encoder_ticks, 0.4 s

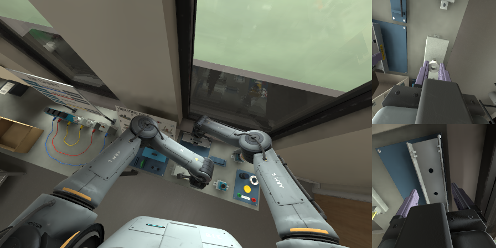R joints 62 1 -118 52 -51 -7 65, 456 -40 64, 0 0 -100, 99 -15 0, 86. L joints 63 -6 -118 99 -69 -31 98, 197 -52 158, 0 0 -100, -99 15 0, 27. Torso joints 666. Base. Head 8 69. Camera 215 8 967, 36 5 -93, 14 -99 0
2750,2057,708,2639,1465,1973,2786,86,2761,1983,701,3174,1260,1696,3159,27,666,0,0,2048,2140,2831

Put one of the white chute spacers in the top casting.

2750,2058,708,2642,1465,1971,2788,86,2759,1981,697,3169,1268,1696,3153,0,666,0,0,2048,2139,2831
